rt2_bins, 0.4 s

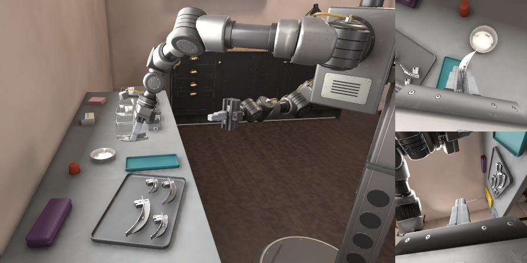R 424 248 184, 26 96 10, -7 12 -99, 0. L 657 399 98, 14 40 -90, 74 -65 -18, 16. Camera -44 1054 553, 50 -76 -41, -83 -56 3

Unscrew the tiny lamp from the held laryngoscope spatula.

0 128 128 128 128 128 128 255 163 152 110 126 128 36 255
